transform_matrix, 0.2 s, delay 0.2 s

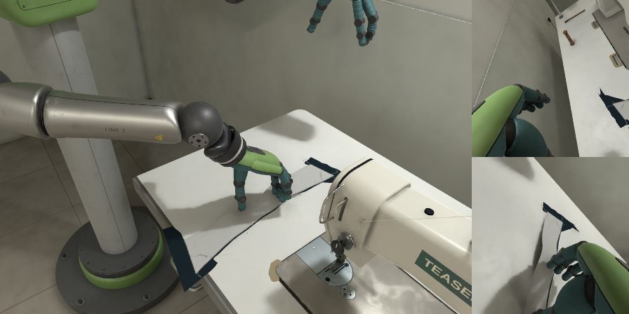R 653 4 788, 17 -7 -98, 42 91 1, 66, tips 15 7 126, 21 88 127, 4 87 127, -12 83 124, -28 85 109. L 640 294 1032, 0 0 -100, -100 0 0, 96, tips 15 12 123, 21 -106 124, 4 -106 125, -13 -107 122, -28 -104 102. Camera 903 -406 1279, -47 62 -63, 80 60 0
right matrix: -0.892 0.420 0.170 0.653 0.415 0.908 -0.067 0.004 -0.183 0.011 -0.983 0.788; gripper: 0.066; thumb: 0.015 0.007 0.126; index: 0.021 0.088 0.127; middle: 0.004 0.087 0.127; ring: -0.012 0.083 0.124; little: -0.028 0.085 0.109
left matrix: 0.000 -1.000 0.000 0.640 -1.000 0.000 0.000 0.294 0.000 0.000 -1.000 1.032; gripper: 0.096; thumb: 0.015 0.012 0.123; index: 0.021 -0.106 0.124; middle: 0.004 -0.106 0.125; ring: -0.013 -0.107 0.122; little: -0.028 -0.104 0.102

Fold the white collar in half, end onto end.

right matrix: -0.895 0.413 0.170 0.653 0.407 0.911 -0.066 0.005 -0.182 0.010 -0.983 0.789; gripper: 0.096; thumb: 0.015 -0.011 0.124; index: 0.021 0.104 0.125; middle: 0.004 0.105 0.126; ring: -0.012 0.105 0.122; little: -0.028 0.103 0.103
